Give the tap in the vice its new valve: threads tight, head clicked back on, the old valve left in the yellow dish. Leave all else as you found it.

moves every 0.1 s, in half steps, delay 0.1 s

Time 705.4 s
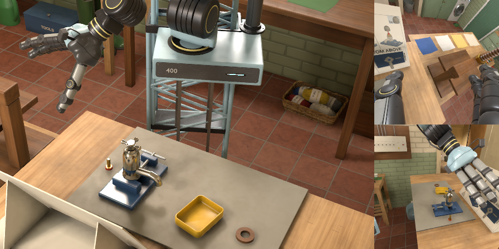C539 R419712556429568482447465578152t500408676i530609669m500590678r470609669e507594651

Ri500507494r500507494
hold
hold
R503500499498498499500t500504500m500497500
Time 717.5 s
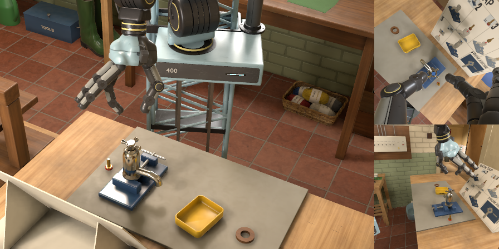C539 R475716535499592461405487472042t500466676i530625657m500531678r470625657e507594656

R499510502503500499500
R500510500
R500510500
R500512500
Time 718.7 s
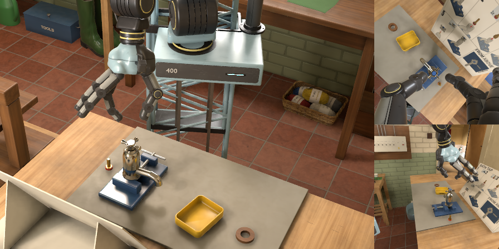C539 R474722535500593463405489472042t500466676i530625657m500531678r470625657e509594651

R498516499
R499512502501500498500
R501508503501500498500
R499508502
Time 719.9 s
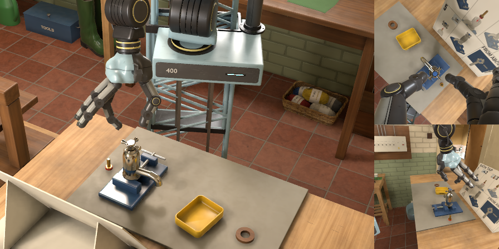C539 R474728535503594466404493472042t500466676i530625657m500531678r470625657e507595646

R500504500
R500504500
R500504500
Re491500500
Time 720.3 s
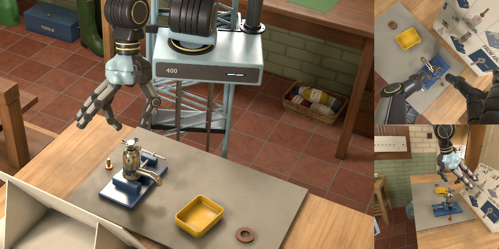C539 R474729535504594466404494473042t500466676i530625657m500531678r470625657e506595645

R497504501
R497502501499500497500
R500502500
hold
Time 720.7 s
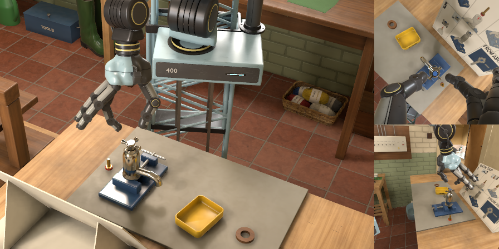C539 R473729535504594466404495473042t500466676i530625657m500531678r470625657e505595645

hold
hold
hold
R501500498 B499500500
R501500494 B497500500
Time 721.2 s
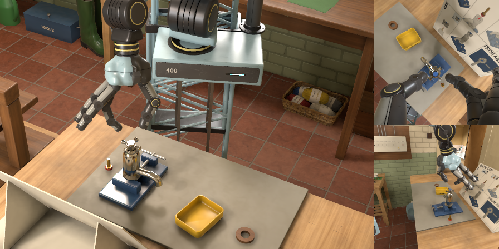C539 R474729535505594466404495473042t500466676i530625657m500531678r470625657e505595645

R499500488 B495500500
R498500486 B493500500
R499500482 B491500500
R499500478 B489500500
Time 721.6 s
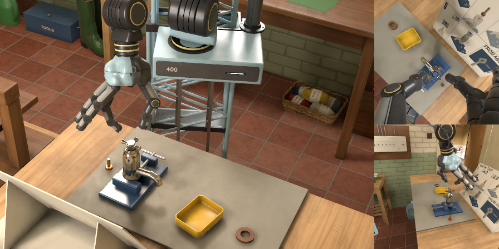C539 R473730535505594466404495473042t500466676i530625657m500531678r470625657e504595645

R500498476 B487500500
R499500473 B486500500
R498500471 B485500500
R497500468 B484500500
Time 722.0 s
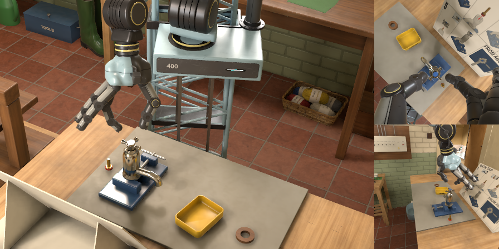C539 R474730535505594466404495473042t500466676i530625657m500531678r470625657e503596646

R497500468 B483500499
R497500468 B482500499
R497500468 B482500500
R498498466 B482500500
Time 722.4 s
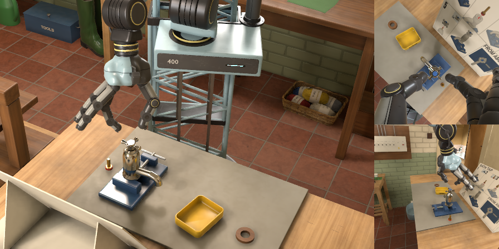C539 R473730535505594466404495473042t500466676i530625657m500531678r470625657e502597647

R500500467 B483500500
R500500467 B484500500
R498500471 B485500500
R497500472 B486500500
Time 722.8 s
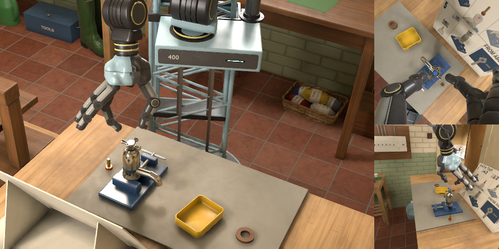C539 R473730535505594466404495473042t500466676i530625657m500531678r470625657e501599649

R498500475 B487500500
R499500478 B488500500
R499500482 B490500499
R499500487 B492500499
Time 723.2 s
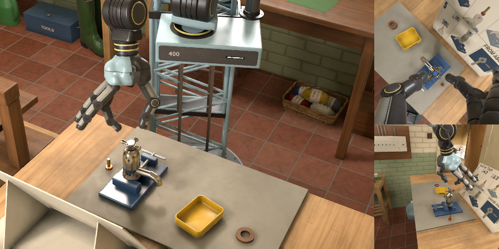C539 R473730536505594466404495473042t500466676i530625657m500531678r470625657e501600650

R499498488 B495500500
B497500500
hold
hold
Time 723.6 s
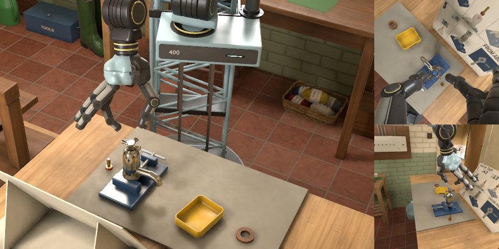C539 R473729536505594466404495473042t500466676i530625657m500531678r470625657e501601651

R500500500
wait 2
R503516499
R503534497
R503554497
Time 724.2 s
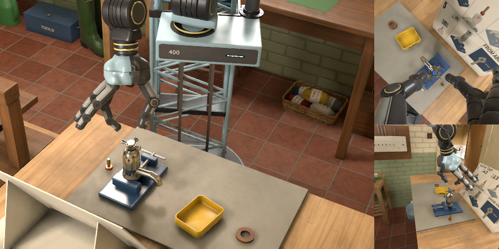C539 R473730536505594465404495473042t500466676i530625657m500531678r470625657e500601650

R503560497
R503552499
R500540500
R497524501
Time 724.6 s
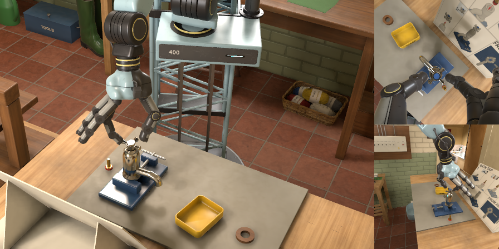C539 R474741535505594466404495473042t500466676i530625657m500531678r470625657e498603644

R499514502
R500508500
R502506501
R500504500
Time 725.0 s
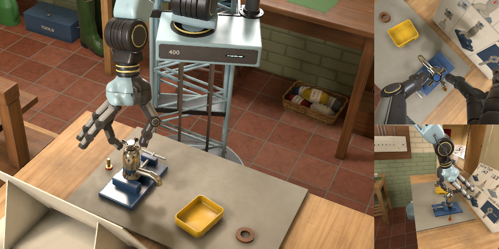C539 R474745535505594465404495473042t500466676i530625657m500531678r470625657e497604642

hold
R500500500
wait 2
R502496501502498501500t500504500m500497500
R502494501t500507500m500493500
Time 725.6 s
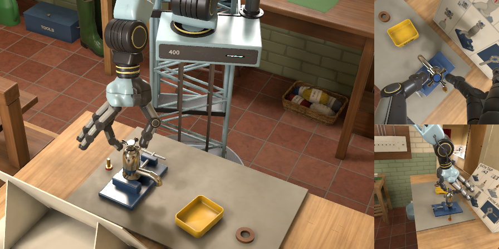C539 R474746535505594465404495473042t500466676i530625657m500531678r470625657e497604642

R502494501499498502500t500510500m500490500
R500498500t500511500m500489500
Rt500503499m500496499
Rt500513495i500495504m500481492r500495504
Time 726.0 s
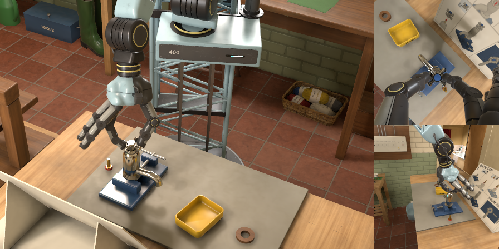C539 R474745535505594466404494472024t500475676i530625657m500522678r470625657e498604643

Rt500522490i500493506m500465482r500493506
Rt500530485i500492506m500455473r500492506
Ri500492506r500492506
Rt500529486i500492506m500455474r500492506
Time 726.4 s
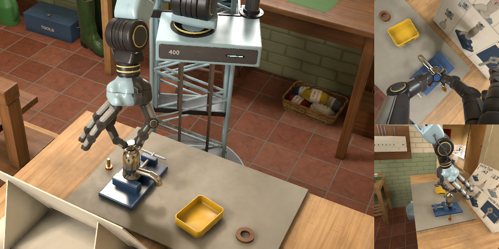C539 R474745535505594466404494472016t500480674i530619662m500519676r470619662e498604642

R502496501i500492505r500492505
R502494501i500492505r500492505
R502490501i500492505m500455473r500492505
R502488501i500492504r500492504
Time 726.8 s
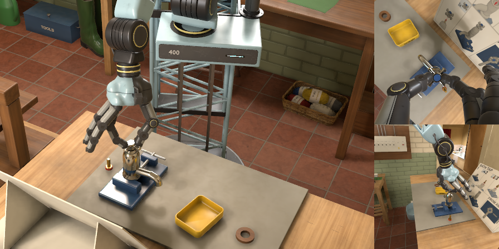C539 R474745535504594466404494472016t500480674i530609668m500519677r470609668e498604643

R502486501i500492504r500492504
R502482501i500493504r500493504
R500480500
R502476501i500496503r500496503
